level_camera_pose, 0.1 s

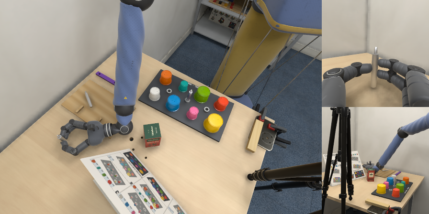R -368 723 235, -97 2 -25, -25 0 97, 10, tips 0 -19 158, 15 14 159, -15 14 160. Base. Camera 783, 6 87 49, 100 -7 0
R408681309403502475475500597010t500500500i500500500m500500500 B500500500

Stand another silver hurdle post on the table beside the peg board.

R408682309403502475475500597000t500504498i500495498m500495498
